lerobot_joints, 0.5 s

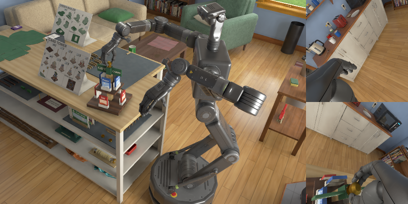R joints 96 36 -87 83 87 -60 11, 578 -113 307, 0 0 -100, 78 62 0, 22, tips 15 28 124, 24 65 125, 5 66 125, -9 41 57, -21 41 52. L joints 49 120 -21 133 94 -78 59, 277 429 415, 0 0 -100, -86 -51 0, 96, tips 15 12 123, 21 -106 124, 4 -106 125, -13 -107 122, -28 -104 102. Torso joints 355. Base. Camera 266 1402 1183, 1 -80 -60, -100 -7 7
{"right_j1.pos": 95.7, "right_j2.pos": 35.7, "right_j3.pos": -86.9, "right_j4.pos": 83.0, "right_j5.pos": 87.2, "right_j6.pos": -60.2, "right_j7.pos": 10.5, "right_grip.pos": 23, "right_thumb_x.pos": 15.0, "right_thumb_y.pos": 28.4, "right_thumb_z.pos": 123.9, "right_index_x.pos": 23.7, "right_index_y.pos": 64.8, "right_index_z.pos": 125.2, "right_middle_x.pos": 5.4, "right_middle_y.pos": 65.7, "right_middle_z.pos": 124.9, "right_ring_x.pos": -9.4, "right_ring_y.pos": 40.8, "right_ring_z.pos": 57.4, "right_little_x.pos": -21.4, "right_little_y.pos": 40.9, "right_little_z.pos": 52.2, "left_j1.pos": 48.9, "left_j2.pos": 120.2, "left_j3.pos": -21.2, "left_j4.pos": 132.6, "left_j5.pos": 94.4, "left_j6.pos": -77.6, "left_j7.pos": 58.7, "left_grip.pos": 100, "left_thumb_x.pos": 15.0, "left_thumb_y.pos": 12.0, "left_thumb_z.pos": 123.1, "left_index_x.pos": 21.1, "left_index_y.pos": -105.7, "left_index_z.pos": 124.2, "left_middle_x.pos": 4.0, "left_middle_y.pos": -106.2, "left_middle_z.pos": 125.3, "left_ring_x.pos": -12.5, "left_ring_y.pos": -106.9, "left_ring_z.pos": 121.5, "left_little_x.pos": -28.1, "left_little_y.pos": -104.4, "left_little_z.pos": 102.2, "t1.pos": 355.5, "forward.pos": 0.0, "left.pos": 0.0, "turn_left.pos": 0.0}

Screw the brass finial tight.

{"right_j1.pos": 98.7, "right_j2.pos": 34.5, "right_j3.pos": -90.7, "right_j4.pos": 89.0, "right_j5.pos": 72.2, "right_j6.pos": -65.7, "right_j7.pos": 43.6, "right_grip.pos": 8, "right_thumb_x.pos": 17.4, "right_thumb_y.pos": 52.2, "right_thumb_z.pos": 115.5, "right_index_x.pos": 21.7, "right_index_y.pos": 51.9, "right_index_z.pos": 121.2, "right_middle_x.pos": 6.0, "right_middle_y.pos": 53.7, "right_middle_z.pos": 120.2, "right_ring_x.pos": -10.4, "right_ring_y.pos": 41.7, "right_ring_z.pos": 56.6, "right_little_x.pos": -21.7, "right_little_y.pos": 41.6, "right_little_z.pos": 50.6, "left_j1.pos": 48.9, "left_j2.pos": 120.2, "left_j3.pos": -21.2, "left_j4.pos": 132.6, "left_j5.pos": 94.4, "left_j6.pos": -77.6, "left_j7.pos": 58.8, "left_grip.pos": 100, "left_thumb_x.pos": 15.0, "left_thumb_y.pos": 12.0, "left_thumb_z.pos": 123.1, "left_index_x.pos": 21.1, "left_index_y.pos": -105.7, "left_index_z.pos": 124.2, "left_middle_x.pos": 4.0, "left_middle_y.pos": -106.2, "left_middle_z.pos": 125.3, "left_ring_x.pos": -12.6, "left_ring_y.pos": -106.9, "left_ring_z.pos": 121.5, "left_little_x.pos": -28.2, "left_little_y.pos": -104.4, "left_little_z.pos": 102.2, "t1.pos": 355.5, "forward.pos": -0.1, "left.pos": -0.2, "turn_left.pos": 0.0}
